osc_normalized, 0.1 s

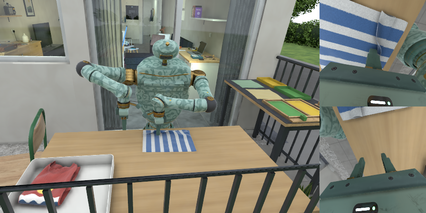R 453 -245 863, 0 -1 -100, 100 6 0, 49. L 431 -46 796, 3 0 -100, -100 -6 -3, 0. Base. Camera 1443 -123 1461, -90 7 -43, 6 100 4

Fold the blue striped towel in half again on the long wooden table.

[0.000, 0.000, 0.000, 0.000, 0.000, 0.000, 0.12, 0.000, 0.000, 0.000, 0.000, 0.000, 0.000, 1.00, 0.000, 0.000, 0.000]
